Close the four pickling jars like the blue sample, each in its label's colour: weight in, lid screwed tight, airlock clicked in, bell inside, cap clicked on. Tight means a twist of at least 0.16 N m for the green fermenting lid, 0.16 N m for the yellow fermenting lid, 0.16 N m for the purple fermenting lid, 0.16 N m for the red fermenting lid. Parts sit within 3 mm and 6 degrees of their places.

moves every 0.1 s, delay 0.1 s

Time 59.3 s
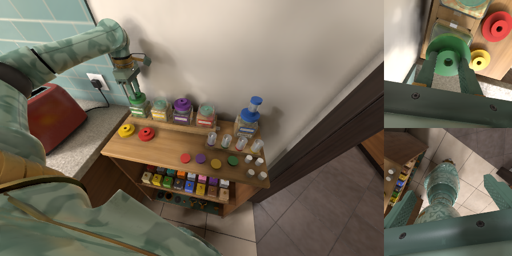C548 R600536238501600500555500416110e623514179 L439580373500600501480501402035e394534316 E527548

hold
L499500499500500500500
hold
L499500499500500500511
hold
hold
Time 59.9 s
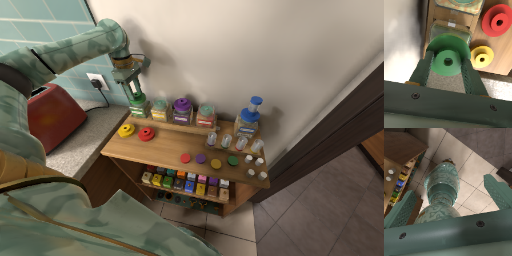C548 R600536238501600500555499416110e623514179 L439580373500600501476501403046e394534316 E527548

L500500500
L500500500500496500500
L501499500500478500500
L501499500500459500500
L501499499500449500500
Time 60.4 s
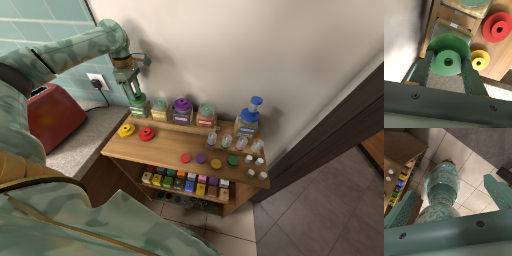C548 R600536238501600500555499416110e623514179 L439581373500600501507501400046e394534316 E527548

L500499499500447500500
L500499499500446500500
L500499500500447500500e500493500
L500500500500447500500
L500499500500447500500
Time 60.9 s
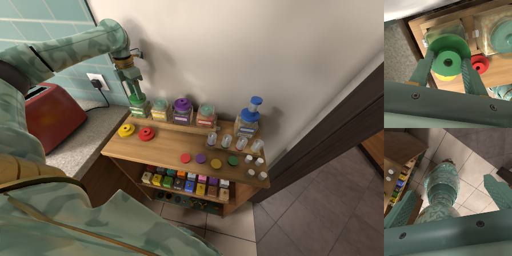C548 R600536238501600500555499416110e623514179 L439580373500600501586500449046e394532316 E527548

L500499499500446500500
L500500499500447500500
L500500500500447500500
L500499500500447500500
L500499500500447500500
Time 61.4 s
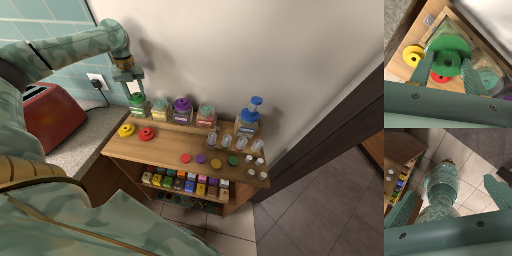C548 R600536238501600500555499416110e623514179 L439580373500600500590500543046e394530316 E527548

L500500500500450500500
L500500500500468500500
hold
hold
L500499499501500500500
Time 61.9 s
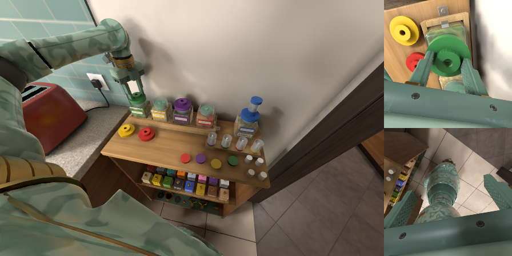C548 R600536238501600500555499416110e623514179 L439580373500600500560500580046e395530316 E527548

hold
hold
L500500500500500500485
hold
hold
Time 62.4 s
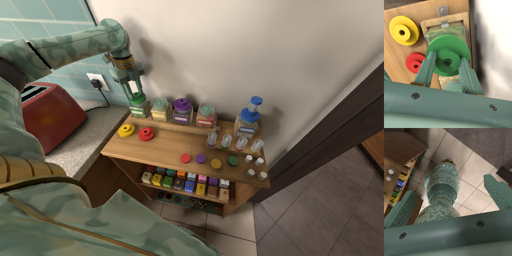C548 R600536238501600500555499416110e623514179 L439580373500600500560500580037e394530316 E527548

hold
L499500500500504500500
L499500500500522500500
L500500500500541500500
L500500499500551500500e499499500
L499500499499553500500
